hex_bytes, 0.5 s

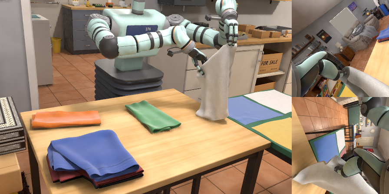R 273 336 1162, 31 80 -51, 85 2 53, 1, tips 14 35 103, 18 48 105, 4 49 105. L 338 186 1075, 2 93 -38, -5 38 93, 1, tips 13 -34 103, 18 -47 105, 4 -47 105. Base. Camera 1311, 2 37 93, 100 -6 0

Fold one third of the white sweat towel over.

8A87635F780394081EFFF8008008008008008008008008008CE7DA7EB7E28E0A3FFFF800800800800800800800800800800800800
